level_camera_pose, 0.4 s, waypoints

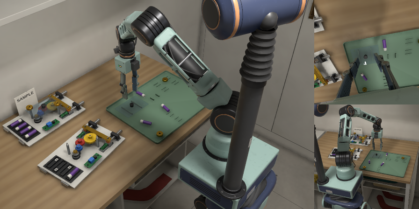R -117 975 1260, 2 100 -2, 61 0 79, 56. Base. Camera 1068, 0 64 77, 100 0 0
R471744565502600498561500579056 B500500500

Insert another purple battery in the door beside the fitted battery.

R481750585501600499562500578056
